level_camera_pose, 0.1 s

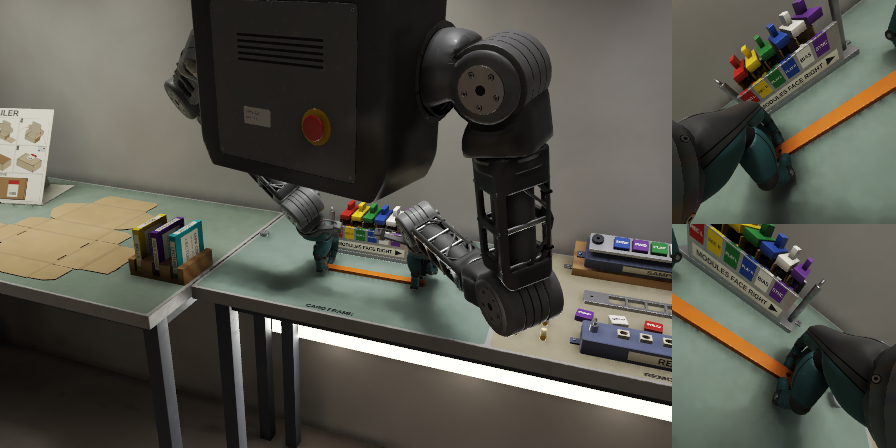R 189 652 1221, 0 100 0, 35 0 94, 7, tips 18 30 107, 18 61 108, 7 44 68, -10 40 60. L -20 651 1300, 0 100 0, -36 0 -93, 7, tips 17 -30 107, 18 -61 108, 6 -44 68, -10 -40 61. Base. Camera 650, 0 38 93, 100 0 0
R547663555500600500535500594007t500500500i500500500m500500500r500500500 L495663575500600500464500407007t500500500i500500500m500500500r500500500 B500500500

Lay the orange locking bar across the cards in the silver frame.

R548657557500600500535500594000t500508496i502489494m500500497r500501497 L495657577500600500464500407000t501490495i502511494m500500498r500499497
